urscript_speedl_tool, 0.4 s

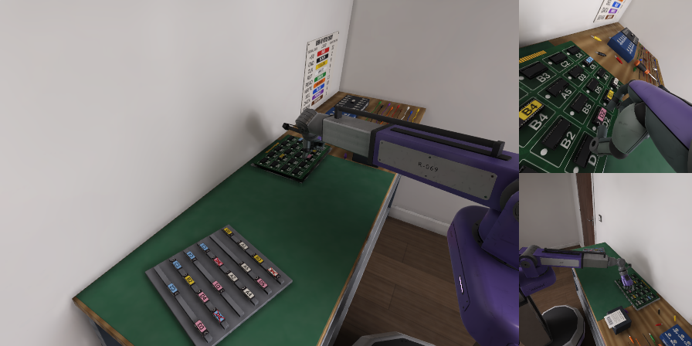R 210 618 1061, -3 100 2, 52 0 86, 12, tips 18 24 103, 18 70 104, 7 32 71, -8 29 65, -18 31 58. Base. Camera 654, 1 55 83, 100 -2 0

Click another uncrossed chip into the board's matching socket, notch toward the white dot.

speedl(in_tool([-0.021, -0.269, -0.013, 0.02, -0.03, -0.52]), a=5)
rq_move(206)
set_thumb([-0.002, -0.003, 0.001])
set_index([-0.003, 0.006, 0.001])
set_middle([0.000, 0.009, 0.033])
set_ring([-0.002, 0.002, 0.025])
set_little([-0.001, 0.002, 0.018])
set_base([0.000, 0.000, 0.000])
